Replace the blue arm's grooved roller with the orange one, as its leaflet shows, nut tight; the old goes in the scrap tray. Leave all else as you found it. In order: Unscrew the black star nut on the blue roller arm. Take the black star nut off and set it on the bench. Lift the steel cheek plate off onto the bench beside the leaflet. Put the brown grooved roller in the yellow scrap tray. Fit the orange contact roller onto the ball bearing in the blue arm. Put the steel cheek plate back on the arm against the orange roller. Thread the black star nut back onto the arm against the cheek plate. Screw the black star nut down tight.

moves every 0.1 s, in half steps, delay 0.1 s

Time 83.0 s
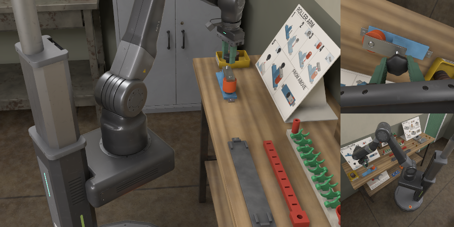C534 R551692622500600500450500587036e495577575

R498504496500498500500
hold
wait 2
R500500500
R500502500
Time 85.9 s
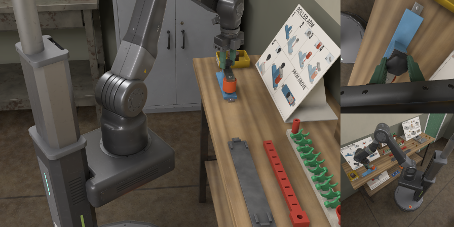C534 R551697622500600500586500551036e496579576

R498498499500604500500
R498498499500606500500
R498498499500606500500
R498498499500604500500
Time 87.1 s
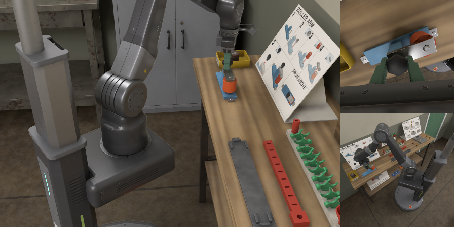C534 R551697622500600500469500405036e496579577

R498498499500606500500
R498498499500606500500
R498498499500604500500
R498498499500602500500
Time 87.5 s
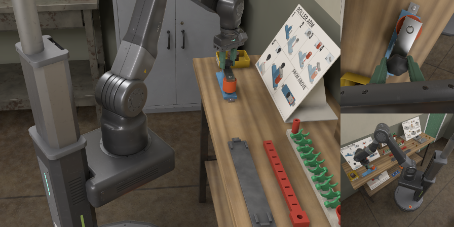C534 R551697622500600500410500457036e496579577

R498498499500590500500
R498500499500572500511
R498500499500542500500
hold
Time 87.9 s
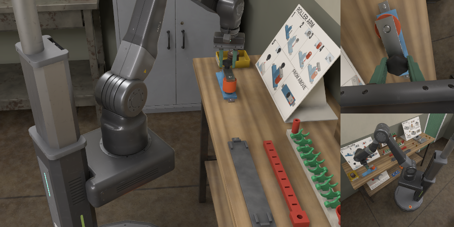C534 R551697622500600500401500517036e497579577

hold
hold
hold
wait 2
R500498497500462500500
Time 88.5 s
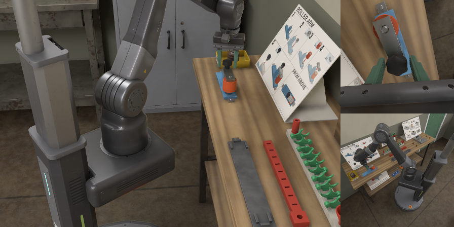C534 R551697622500600500402500519047e497579577

R500498497500422500500
R498498499500402500500
R498498499500394500500
R498498499500392500500
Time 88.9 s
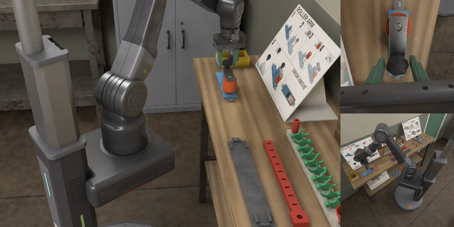C534 R551697622500600500405500470047e497579577

R500498497502392501500
R500498497502392501500
R498498499500392500500
R498500499500392500500
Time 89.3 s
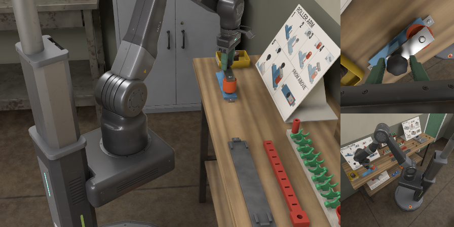C534 R551697622500600500458500409047e497579576

R498500499500392500500
R501498498500390500500
R498498499500390500500
R498498499500392500500
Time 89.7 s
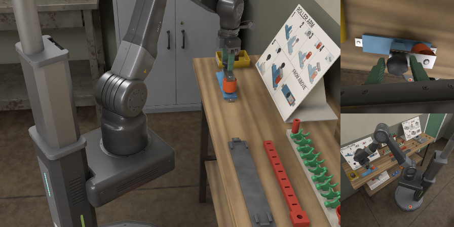C534 R551697622500600500539500408047e497579577

R498498499500392500500
R500498497500392500500
R500500497500392500500
R500500497500392500500
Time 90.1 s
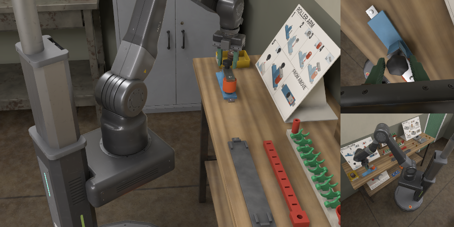C534 R551697622500600500595500468047e496579577

R498498499500390500500
R498498499500390500500
R498498499500392500500
R498498499502392501500
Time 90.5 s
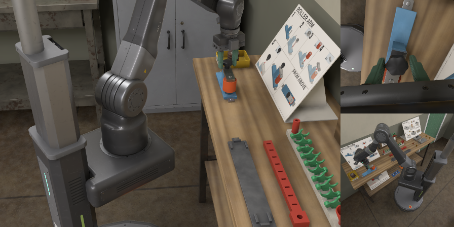C534 R551697622500600500587500549047e497579577

R500498497502392501500
R500500497500392500500
R498500499500394500460
R498498499500406500460
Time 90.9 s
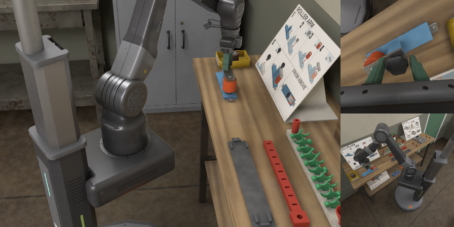C534 R551697622500600500522500597047e497579577

R500498497501426498460
R498498499501458498462
R498498499500486500500
hold
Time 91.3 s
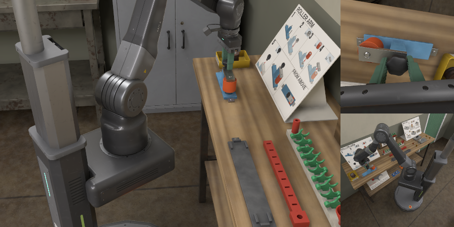C534 R551697622500600500468500595037e496579577

hold
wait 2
R498498499500538500500
R498498499500576500500
R498498499500594500500
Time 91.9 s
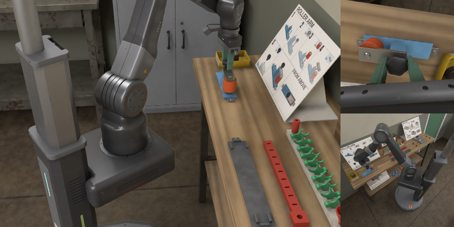C534 R551697622500600500479500598036e497579577

R498498499500600500500
R498498499500604500500
R498498499500604500500
R498498499500604500500
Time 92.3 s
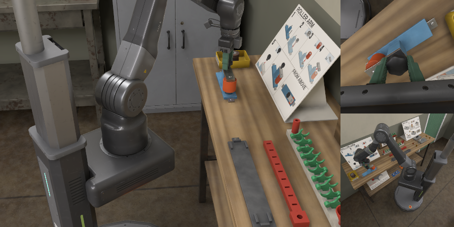C534 R551697622500600500551500586036e497579577

R498498499500606500500
R498498499500606500500
R498498499498604499500
R498498499498604499500
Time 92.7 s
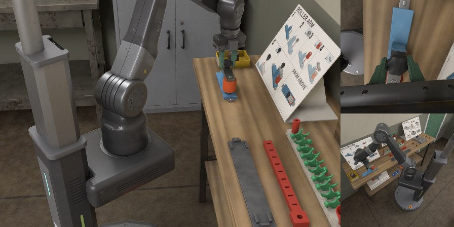C534 R551697622500600500598500522036e497579577

R498498499500604500500
R498498499500604500500
R498498499498606499500
R498498499498606499500
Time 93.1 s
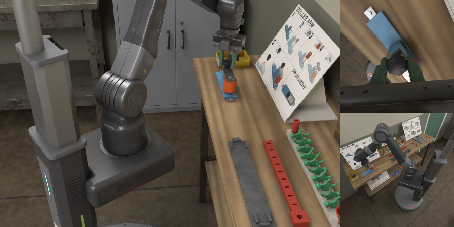C534 R551697622500600500584500445036e497579577

R498498499498604499500
R498498499498604499500
R498498499498604499500
R498498499498604499500
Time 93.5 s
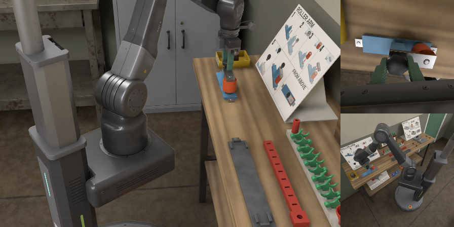C534 R551697622500600500518500402036e497579577

R498498499498606499500
R498498499499606502500
R498498499499604502500
R498498499497604500500
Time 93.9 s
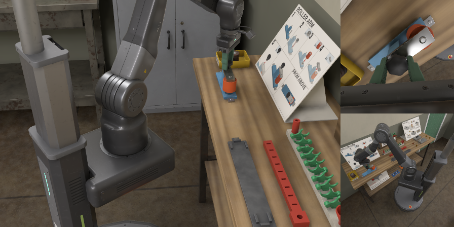C534 R551697622500600501441500419037e497579577

R498498499499606502500
R498498499500606500500
R498498499500602500500
R498498499500590500500
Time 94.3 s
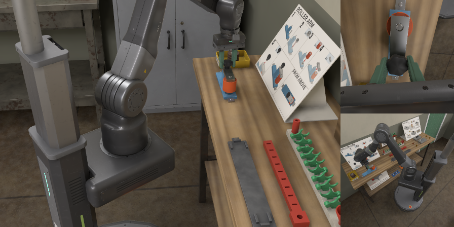C534 R551697622500600500401500486036e496579577

R498498499500572500511
R498498499500540500500
R498498499500514500500
hold
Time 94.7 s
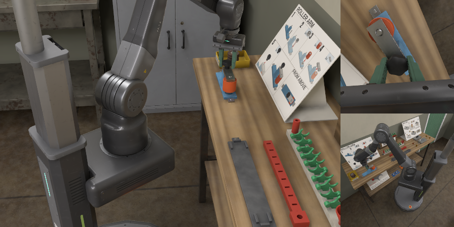C534 R551698622500600500407500538040e496579577

hold
hold
R500500497500462500500
R500500497500424500500
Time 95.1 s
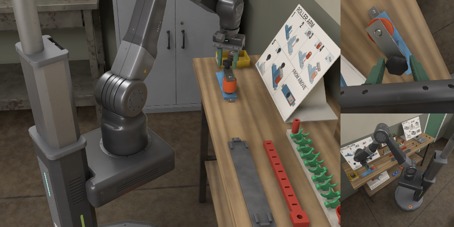C534 R551697622500600500406500535047e496579577

R498498499500406500500
R498498499500398500500
R498498499500396500500
R500500497499396502500
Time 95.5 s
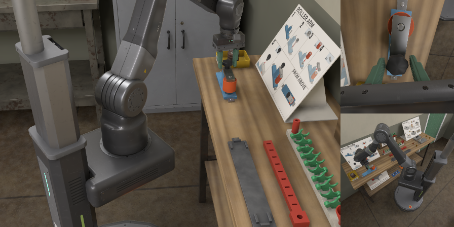C534 R551697622501600500407501463047e496579577

R500498497499396502500
R498498499502396501500
R498498499502394501500
R500500497500394500500
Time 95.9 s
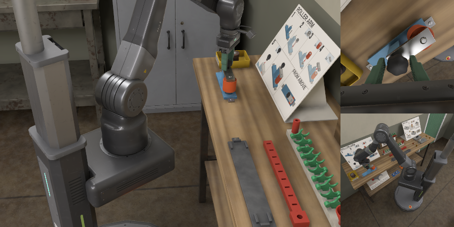C534 R551697622500600500462500408047e497579577

R500500497500396500500
R498498499500396500500
R498498499500396500500
R498498499500396500500
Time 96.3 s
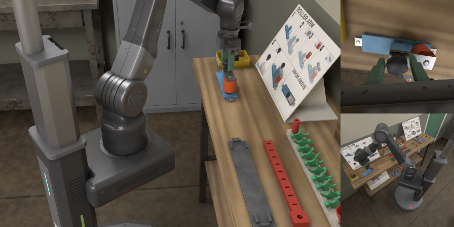C534 R551698622500600500541500409047e497579577

R498498499500396500500
R500498497500394500500
R500498497500394500500
R498498499500396500500
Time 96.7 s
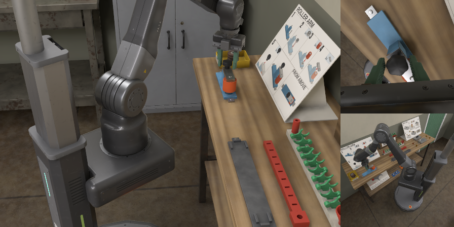C534 R551697622500600500594500467047e497579577

R498500499500396500500
R498500499500396500500
R500498497500396500500
R500498497500394500500
